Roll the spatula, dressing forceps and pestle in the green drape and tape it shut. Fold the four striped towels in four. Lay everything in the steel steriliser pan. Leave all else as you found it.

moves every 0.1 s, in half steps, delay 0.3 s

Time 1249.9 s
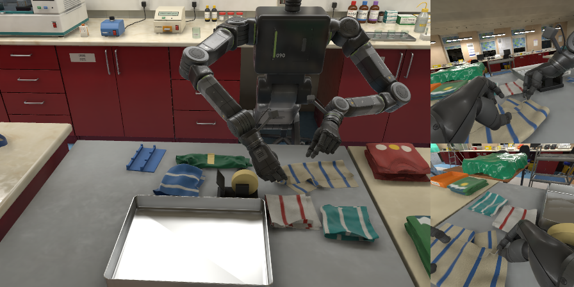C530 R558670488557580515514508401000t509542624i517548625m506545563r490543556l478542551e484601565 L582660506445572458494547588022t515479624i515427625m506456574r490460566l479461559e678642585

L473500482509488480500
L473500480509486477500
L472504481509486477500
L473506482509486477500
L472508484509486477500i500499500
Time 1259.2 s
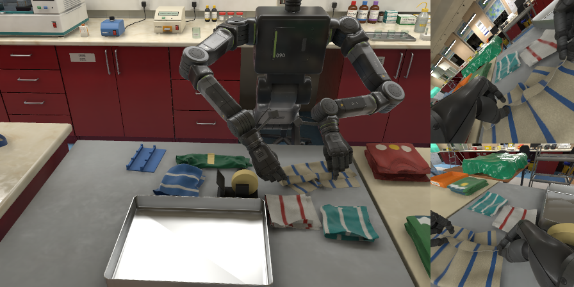C530 R558670488557580515514508401000t509542624i517548625m506545563r490543556l478542551e484601565 L600673496507596473485528595003t515466625i515440626m506457575r490460566l478461559e664636570

L519498504e513492501
L519498504502498497500e512490500
L519498504500498496500
L518498506500498496500
L516498505
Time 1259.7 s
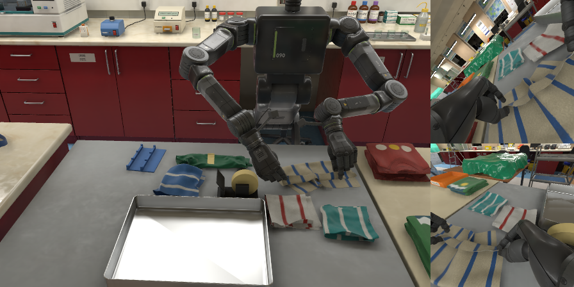C530 R558670488557580515514508401000t509542624i517548625m506545563r490543556l478542551e484601565 L605673497510596473486528595003t515466625i515440626m506457575r490460566l478461559e667635571

L514498504501500498500
L512498503501500498500
L508498502499500497500
hold
L501498503
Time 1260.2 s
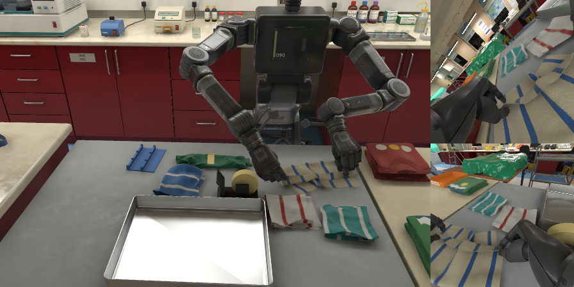C530 R558670488557580515514508401000t509542624i517548625m506545563r490543556l478542551e484601565 L609673498513596474485528595003t515466625i515440626m506457575r490460566l478461559e669634571

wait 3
L502498501
L504498500
L508498502
L511498502498500499500
L512498503
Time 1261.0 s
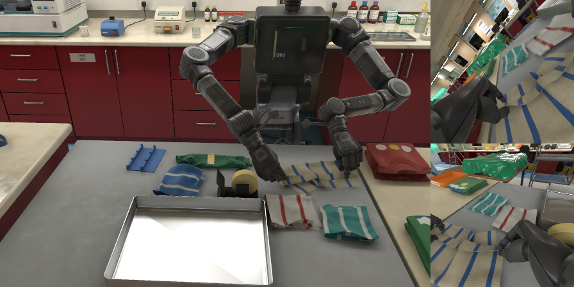C530 R558670488557580515514508401000t509542624i517548625m506545563r490543556l478542551e484601565 L610673498514595474486528595003t515466625i515440626m506457575r490460566l478461559e670634572

L512498503
L512498503497500501500
L511496502
L511498502
L508498502498500499500t500498499i500503499
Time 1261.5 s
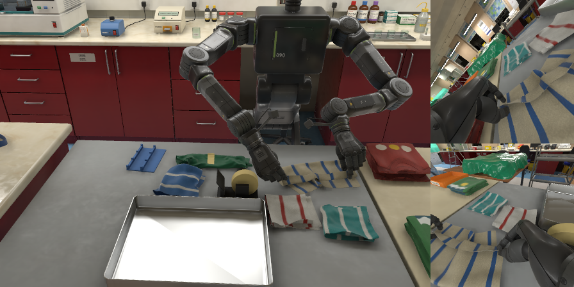C530 R558670488557580515514508401000t509542624i517548625m506545563r490543556l478542551e484601565 L612673498515595473486529595003t515466625i515440626m506457575r490460566l478461559e672634573

L504500505497500498500t500498500i500502500
L501498505494500499500t500497500i500503500
L499498506494500499500t501496499i501504499m500500499
L498498508494500499500t500498500i500503500m499500500
L498500508494500499500t500496500i501505500m499500500
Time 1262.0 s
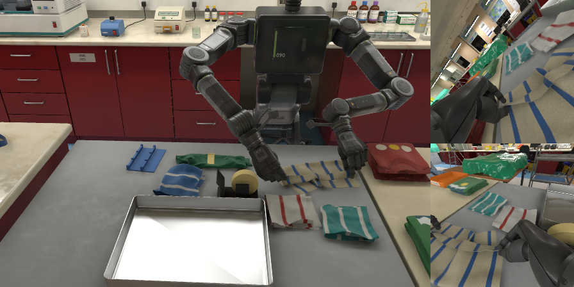C530 R558670488557580515514508401000t509542624i517548625m506545563r490543556l478542551e484601565 L614673498515594471486531594000t515465624i516442626m506457575r490460566l478461559e673634574

L500500507493500500500
Lt500496500i501506499m501500500
L501498503t500494500i501507499
Lt500493499i501507498
Lt500494498
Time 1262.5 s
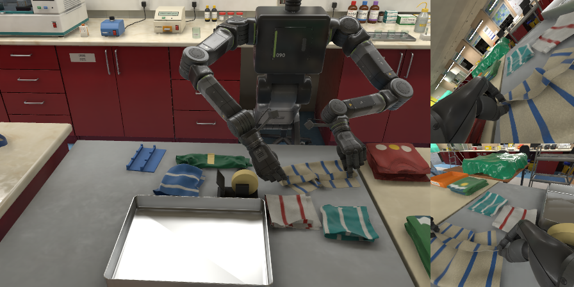C530 R558670488557580515514508401000t509542624i517548625m506545563r490543556l478542551e484601565 L614673499515593466486537592000t515461625i517446626m506457574r490460566l478461559e674635575

Lt501487495i502513495m500500498r500500498l501500499
Lt501481493i503519493m500500497r500500497l501500497
Lt502478491i504521491m500500497r500500497
Lm500500497r500500497l501500497
Lm500500497r500500497
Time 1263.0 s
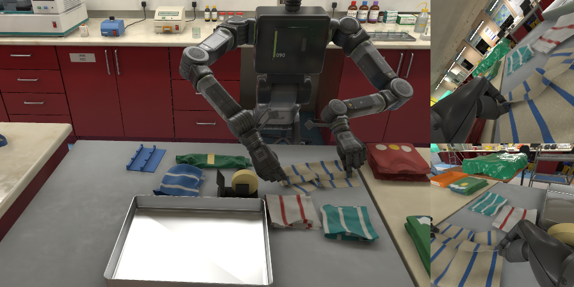C530 R558670488557580515514508401000t509542624i517548625m506545563r490543556l478542551e484601565 L614673499515593465486537592000t515462626i517447626m507456573r490460565l479461559e674635575

Lm500500497r500500497l500500498
Lm500500497r500500497l500500498
Lm500500497l500500498
Lm500500497r500499497l500499498
R500496504499500502500 L501494503m500500497l500499498
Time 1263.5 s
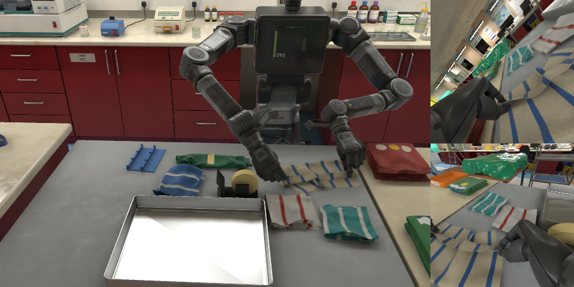C530 R558670488557580515514508401000t509542624i517548625m506545563r490543556l478542551e484601565 L614673499515593465486537592000t515461625i516447626m507456568r490460560l479461555e674635575

R501494505497502505500 L501490503503502502500
R500490507495502509500 L501486503507504504500m500499498r500499499l500499499
R502486508495504513500 L502484501508506507500
R501486510493504517500 L502480501509508508500m500499499r499498499l500499499
R502484513493504517500 L502478501509508508500e517478494
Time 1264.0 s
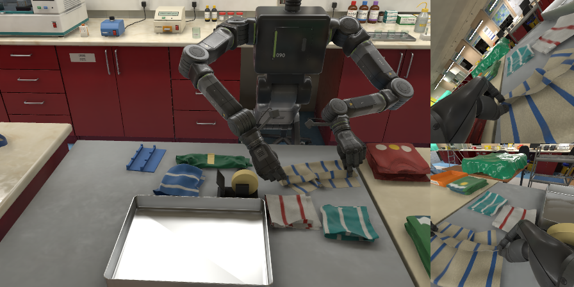C530 R558670489556582514513508401000t509542624i517548625m506545563r490543556l478542551e484600564 L614673499514593467487535593000t515461625i516447626m507456564r490459557l479460552e674635575

R501486514493504517500e525436489 L502476501511508509500
R499486513493506517500 L501478503512508507500
R499488513494506515500 L501478503510508506500
R498490511496504511500 L498484503508506507500
R500490507497502510500e491508504 L499486502504504505500
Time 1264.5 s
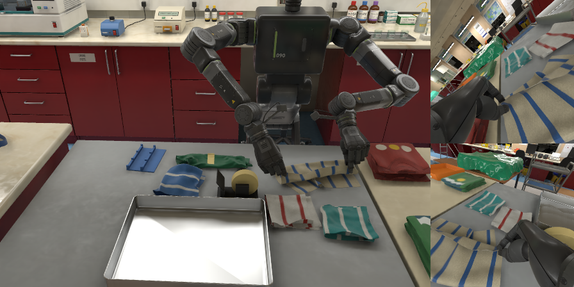C530 R557667491544590506509503400000t509542624i517548625m506545563r490543556l478542551e488582562 L614668499506597475491526596000t515461625i516447626m507455563r490457556l478458551e679630574

R500492504e491510504 L502490501503502502500
Re494508503 L502494501502502501500
hold
hold
hold
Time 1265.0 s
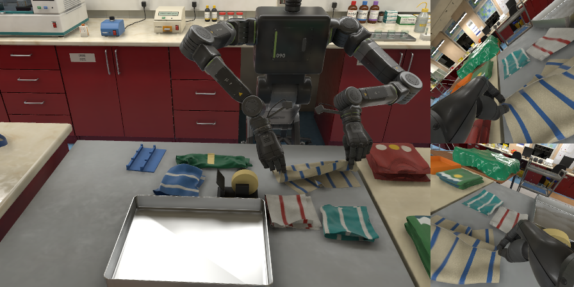C530 R557665492538593503507501400000t509542624i517548625m506545563r490543556l478542551e487583562 L614665500502598479494521598000t515461625i516447626m507455563r490457556l478458551e680628574

hold
hold
hold
hold
hold
hold
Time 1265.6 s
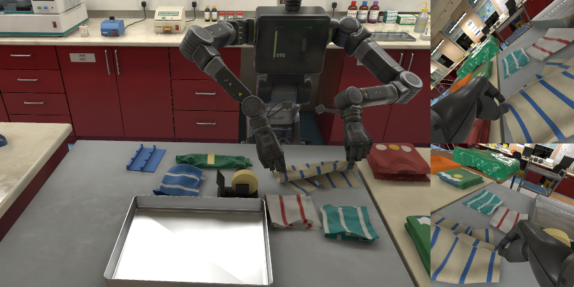C530 R557666492538593503507501400000t509542624i517548625m506545563r490543556l478542551e487583562 L614665500502598479494521598000t515461625i516447626m507455563r490457556l478458551e680628574

hold
hold
hold
hold
hold
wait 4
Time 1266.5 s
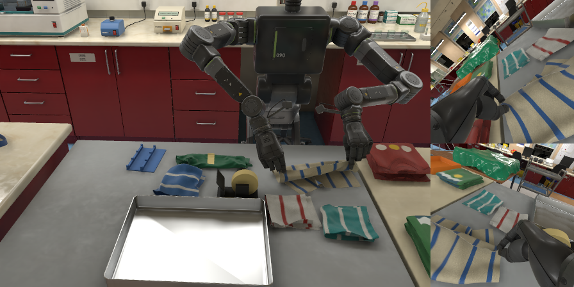C530 R557666492538593503507501400000t509542624i517548625m506545563r490543556l478542551e487583562 L614665500502598479494521598000t515461625i516447626m507455563r490457556l478458551e680628574

hold
hold
hold
hold
hold
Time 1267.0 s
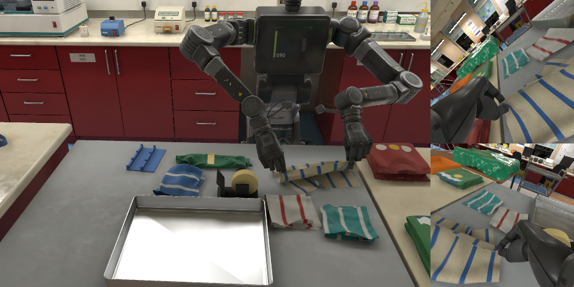C530 R557666492538593503507501400000t509542624i517548625m506545563r490543556l478542551e487583562 L614665500502598479494521598000t515461625i516447626m507455563r490457556l478458551e680628574

hold
hold
hold
hold
hold
hold
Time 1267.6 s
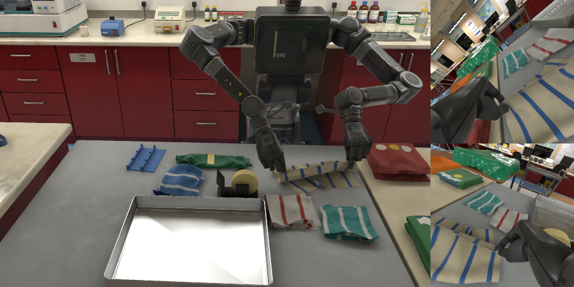C530 R557666492538593503507501400000t509542624i517548625m506545563r490543556l478542551e487583562 L614665500502598479494521598000t514461625i516447626m507455563r490457556l478458551e680628574

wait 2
R500494504499502502500 L499496502502500501500
R499490506501502505500 L499494502504502500500
R499484509502502508500e500496500 L502492501508502502500
R499480513504502509500e500494500 L502490501511502504500t503479492
R497476517506504513500e502484501 L502486501515504506500
R497470517507504516500e509466501 L499478502517504507500
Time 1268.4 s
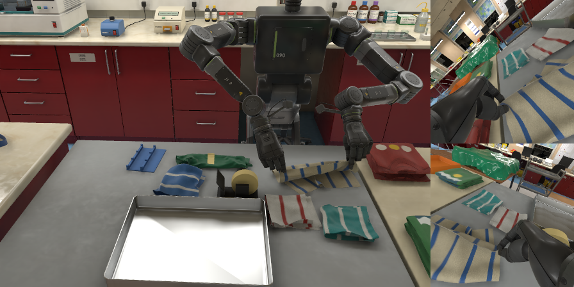C530 R557665493536593503506501400000t509542624i517548625m506545563r490543556l478542551e487582563 L614665500501598480494520598000t514461625i516447626m507455563r490457556l478458551e680627574

R499466518509504517500 L501476503518504506500
R498468520509504517500 L500476504519504507500
R496466519509506517500 L500474504519506507500
R496464519509504517500 L498472503518506508500
R498462520509504517500 L498470503517504507500
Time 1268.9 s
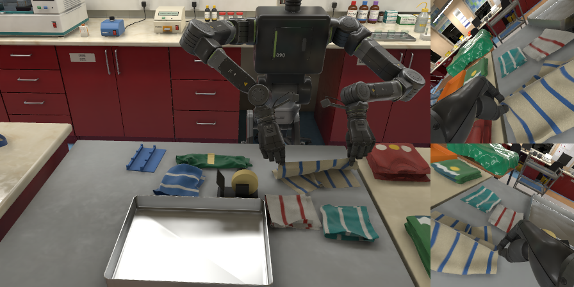C530 R556659496526596507503507400000t509542624i517548625m506545563r490543556l478542551e488577563 L614662500496600493496507600000t514461625i516447626m507455563r490457556l478458551e681624572

R499462518510504515500 L500468504518504506500
R497462517513502510500 L499468506519504504500
R495462516516500505500 L499466506519504504500
R493460517518500501500 L496464507520502502500
R493458517518500501500 L495460509519502499500
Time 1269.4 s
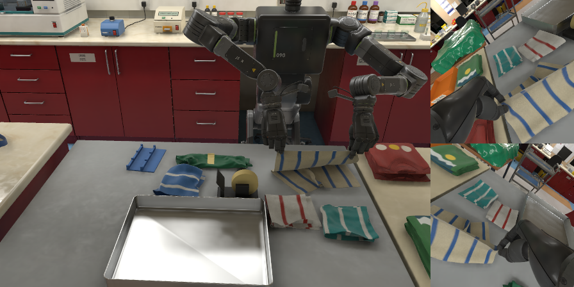C530 R555651500513598513497514401000t509542624i517548625m506545563r490543556l478542551e491569563 L613656501490599508501492600000t514461625i516447626m507455563r490457556l478458551e680620570

R494456518520498502500e501484505 L494458510520500498500
R494456518521498500500e505484503 L496456511521500496500
R495456516521500500500 L494452510521500496500
R496454514518500501500 L494448510520500498500
R496456514518500501500 L494450510520500498500
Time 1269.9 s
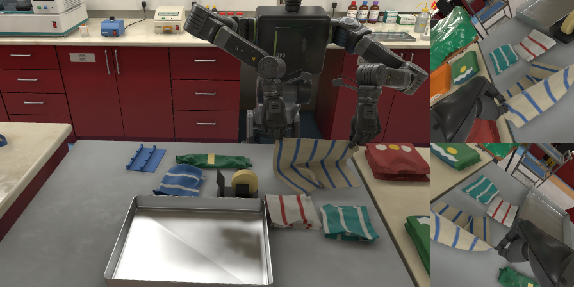C530 R554642505511595528497528404000t509542624i517548625m506545563r490543556l478542551e491565564 L612647504490596525503475597000t514461625i516447626m507455563r490457556l478458551e677615565

R497454512518498501500 L494450510520502498500
R497456510518500501500 L495450509518502497500
R497456510515500502500 L495450509517500498500e482456483
R497454510513500501500 L495450509514500499500e488446484
R497452510512500500500 L498450508513500498500e493442489
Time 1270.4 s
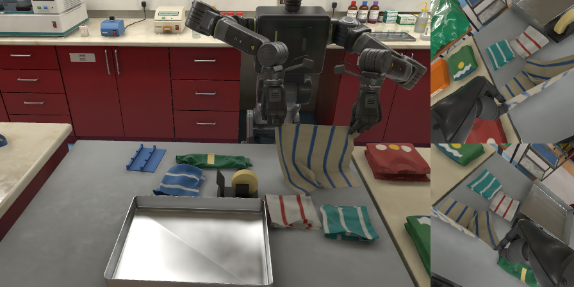C530 R553631508510590543497543410000t509542624i517548625m506545563r490543556l478542551e492562565 L611635506492591541502459591000t514461625i516447626m507455563r490457556l478458551e671607560

R498454508510500499500 L498450508513500498500e491448492
R498454508510500499500 L498450508512500500500e489444491
R498454508512500500500 L496450507512500500500e490446497
R498452508511500502500 L496448507512500500500e488446497
R497452505509500501500 L497448505512500500500e485448498
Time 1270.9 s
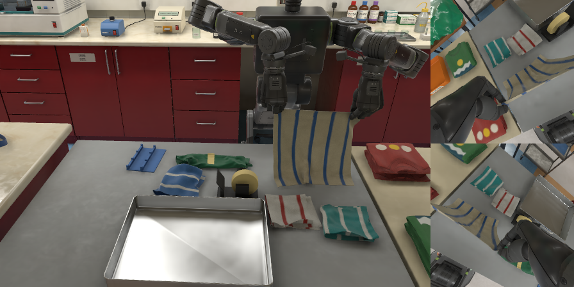C530 R552620510510585552497553415000t509542624i517548625m506545563r490543556l478542551e494559565 L610623508493585552502448585000t514461625i516447626m507455563r490457556l478458551e668595556

R497454505510498499500 L499450506512500500500e481450496
R498458503510500499500 L500454504509500501500e483452497
R500462504509500501500 L500460504507500500500e487456502
R500472504506500501500 L500470504505500499500e489464503
R501478503 L500476504504500500500e490474501
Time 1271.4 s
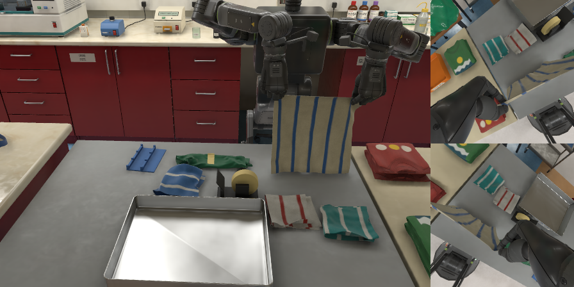C530 R552609512510580559498560420000t509542624i517548625m506545563r490543556l478542551e498557565 L610611510493579561502439579000t513461625i516447626m507455563r490457556l478458551e665582555

R499488502503500499500
L499494502
hold
hold
hold
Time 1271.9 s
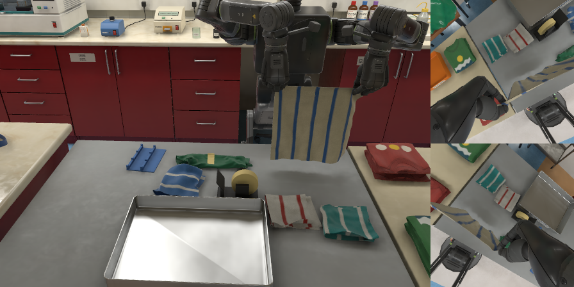C530 R552602512510577563498564423000t509542624i517548625m506545563r490543556l478542551e501555565 L609604510493576564502436577000t513461625i516447626m507455563r490457556l478458551e663574556

hold
hold
L500498504
hold
hold
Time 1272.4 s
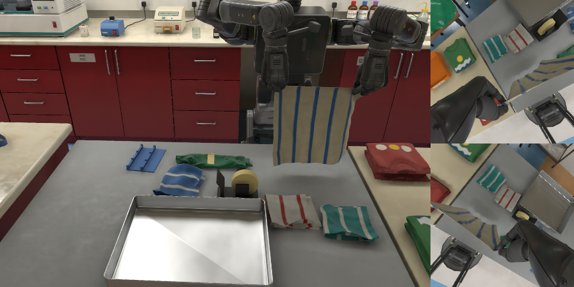C530 R552602512511576564498564423000t509542624i517548625m506545563r490543556l478542551e501555564 L609604510493576564502436577000t513461625i516447626m507455563r490457556l478458551e662574556

hold
hold
L499498502
hold
hold
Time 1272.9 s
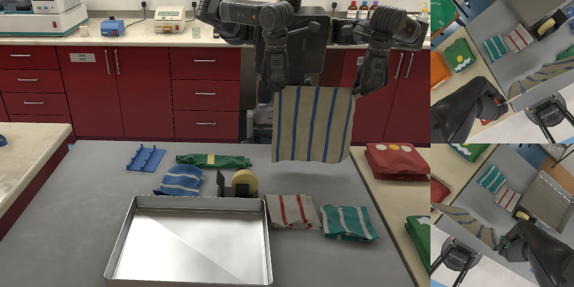C530 R552602512511576564498564423000t509542624i517548625m506545563r490543556l478542551e501555564 L609604511493576564502436577000t513461625i516447626m507455563r490457556l478458551e663574556

hold
hold
hold
hold
hold
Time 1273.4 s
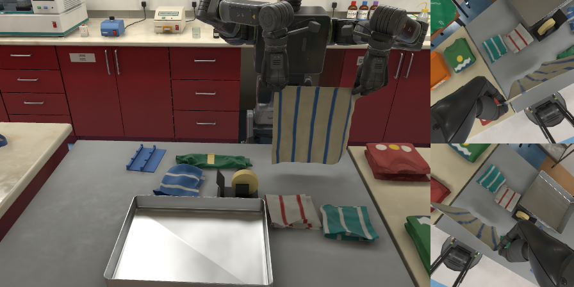C530 R552602512511576564498564423000t509542624i517548625m506545563r490543556l478542551e501555565 L609604510493576564502436577000t513461625i516447626m507455563r490457556l478458551e662574556

hold
hold
hold
hold
hold
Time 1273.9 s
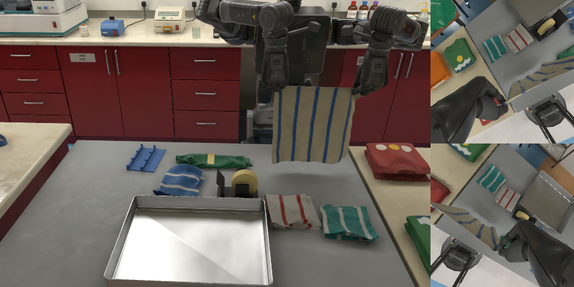C530 R552602512511576564498564423000t509542624i517548625m506545563r490543556l478542551e501555565 L609605510493576564502436577000t513461625i516447626m507455563r490457556l478458551e662574556

hold
hold
hold
hold
hold
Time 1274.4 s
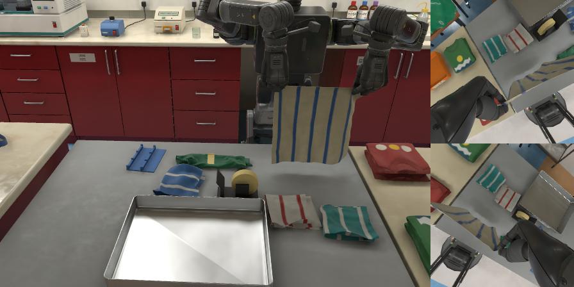C530 R552602512511576564498564423000t509542624i517548625m506545563r490543556l478542551e501555565 L609604510493576564502436577000t513461625i516447626m507455563r490457556l478458551e662574556

hold
R499496497496500500500 L499496497496500500500
R499492490490500501500 L501492491491500499500
R499488481486500501500 L501488482487500499500
R501486475483500502500 L503486474484500500500
R501486466478500501500 L503486467478500501500
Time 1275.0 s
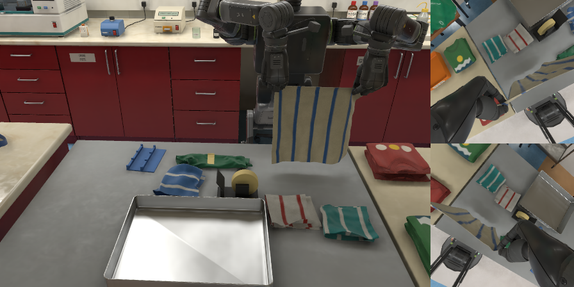C530 R552602512511577563498564423000t509542624i517548625m506545563r490543556l478542551e501555565 L609604510493577564502436577000t513461625i516447626m507455563r490457556l478458551e662574556

R501484462474500501500 L504484461474500501500
R501486459472500500500e504490505 L502484460472500500500
R501486459472500500500e504490505 L502486460471500502500
R500490461471500502500e502492504 L501490462471500502500
R501492462471500502500 L502492460471500502500
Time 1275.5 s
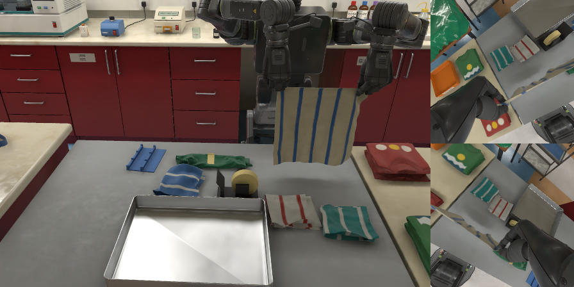C530 R552600504510586550497551414000t509542624i517548625m506545563r490543556l478542551e501553565 L610602502493586551502449586000t513461625i516447626m507455563r490457556l478458551e663572556

R500496461471500502500 L502496460472498500500
R498496460470500499500 L500498461472500500500
R498500460470500499500 L500500461469500501500
R499502462472500500500 L500502461469500501500e512504503
R501502466471500502500 L501504466471500502500
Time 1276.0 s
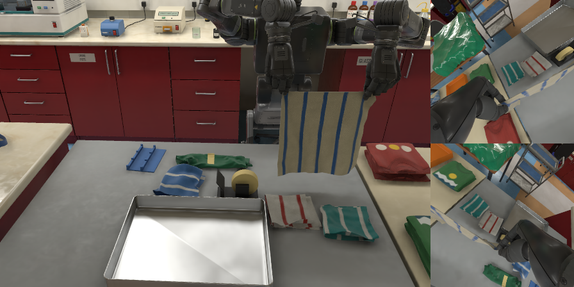C530 R552598493509595529497529404000t509542624i517548624m506545563r490543556l478542551e501552566 L610600491492595530502470595000t513461625i516447626m507455563r490457556l478458551e664572557

R501504470471500502500e493496505 L501504470472500500500
R500506477474500501500e490496506 L500506479474500501500
R497508485479500500500e490498506 L499508486478500501500
R498510492484500500500 L500510493486500501500
R499508497488500500500 L498508496488500500500
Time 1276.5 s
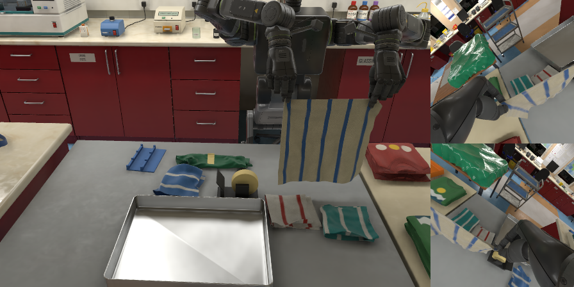C530 R552600482508600505497505400000t509542624i517547624m506545563r490543556l478542551e499552567 L611602480492599506503494600000t513461625i516447626m507455563r490457556l478458551e668574558

R500508507491500499500 L499508506
R499510518 L500510516495500501500
R500512528496500500500 L502514529
R500516537 L501516538496500500500
R501522547496500500500 L503520548496500500500
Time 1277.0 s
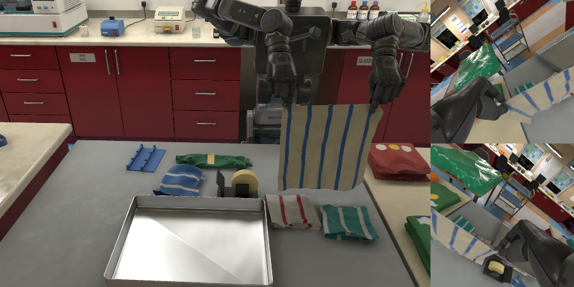C530 R552602479508599492498493400000t509542624i517547624m506545563r490543556l478542551e497551568 L610604478492599493503507600000t513461625i516447626m507455563r490457556l478458551e671577559

R500524556496500500500 L500524556496500500500
R501524563496500500500e475484523 L502524561496500500500
R501522563496500500500 L501522563
R501522563 L501520563497500501500
R502524561497500501500 L502524561497500501500
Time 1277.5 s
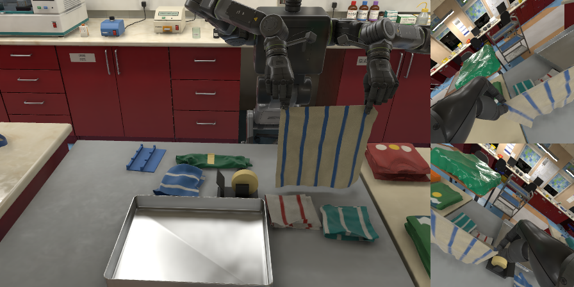C530 R553607488508599489498489401000t509542624i517547624m506545563r490543556l478542551e491550572 L611609487491599489502511599000t513461625i516447626m507455563r490457556l478458551e679580563

R501526558497500501500 L501526558497500501500
R502530557497500501500e487498511 L502530557497500501500e524508518
R501532554497500501500e488498509 L501532554498500499500
R500536553497500501500e491504504 L501536554497500498500
R501540551497500501500 L500538553
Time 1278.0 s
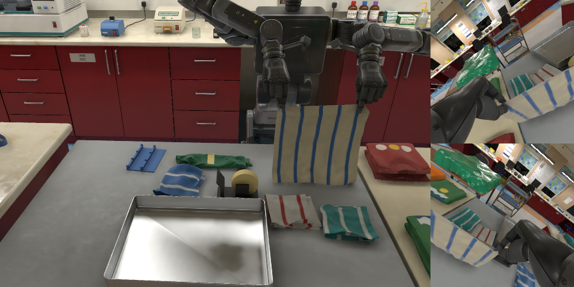C530 R553613503508599485498485401000t509542624i517547624m506545563r490543556l478542551e486547577 L611615501491599486502514599000t513461625i516447626m507455563r490457556l478458551e687583568

R501544551498500499500 L501542551497500501500
R500542548498500499500 L500542548
R500542548 L501542547i504520492
R501544547e499516490 L501542547
R501546547e501520487 L501544547
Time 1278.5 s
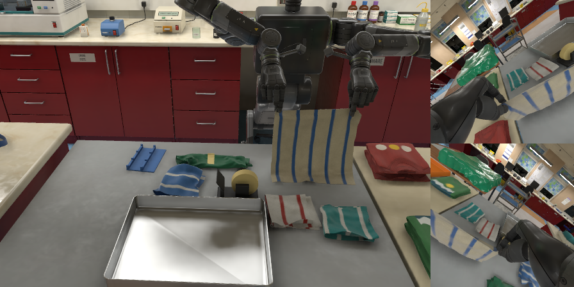C530 R553623515508598483498483402000t509542624i517547624m506545563r490543556l478542551e483549577 L611625514491598483502517599000t513461625i516447626m507455563r490457556l478458551e692587572

R501546547e491538483 L501544547
R502542545502500501500e488548481 L502542545503500499500
R500538539504500500500e492536486 L499538541
R499530534504500500500 L501530535504500500500
R498522527 L500522528504502500500
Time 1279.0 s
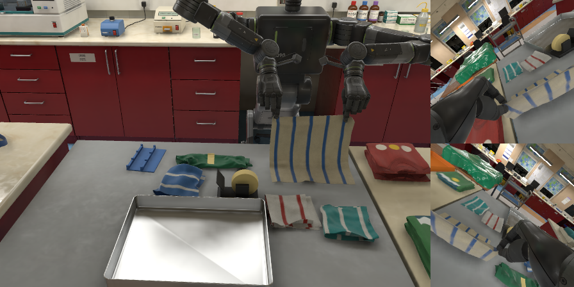C530 R554634526508598482498482402000t509542624i517547624m506545563r490543556l478542551e481555575 L612636525491598483502517598000t513461625i516448626m507455563r490457556l478458551e694592575

R500516521503500499500 L501516519504500500500
R500508512 L500508512503500499500
L499502506
hold
hold
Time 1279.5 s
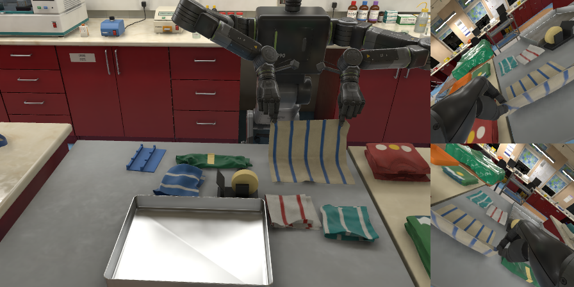C530 R554642534508599485498485401000t509542624i517547624m506545563r490543556l478542551e480561572 L612644532491599486502514599000t513461625i516448626m507455563r490457556l478458551e696596576

hold
hold
hold
hold
hold
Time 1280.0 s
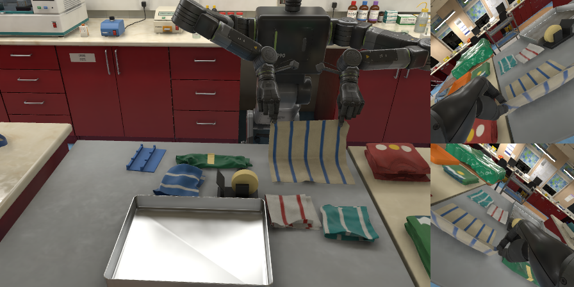C530 R554642534508599486498486401000t509542624i517547624m506545563r490543556l478542551e480561572 L612644533491599487502514599000t513461625i516448626m507455563r490457556l478458551e695597576

hold
hold
hold
hold
hold
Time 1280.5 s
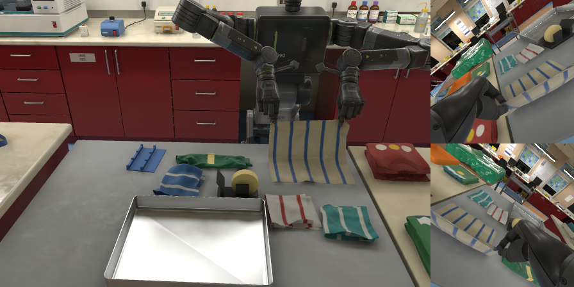C530 R554642534508599486498486401000t509542624i517547624m506545563r490543556l478542551e480561572 L612644533491599487502514599000t513461625i516448626m507455563r490457556l478458551e695596576

hold
hold
hold
hold
hold
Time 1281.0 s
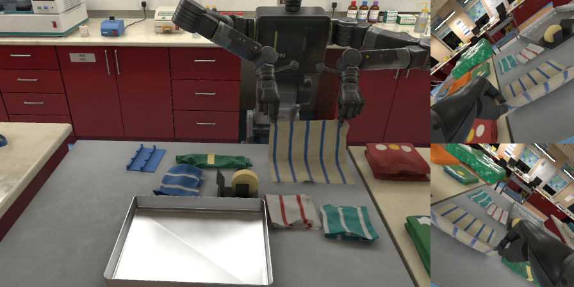C530 R554642534508599486498486401000t509542624i517547624m506545563r490543556l478542551e480561572 L612644533491599487502514599000t513461625i516448626m507455563r490457556l478458551e695596576

hold
hold
hold
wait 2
R499502502502500501500 L500502500502500501500
R499506502503500502500 L500506500503500502500
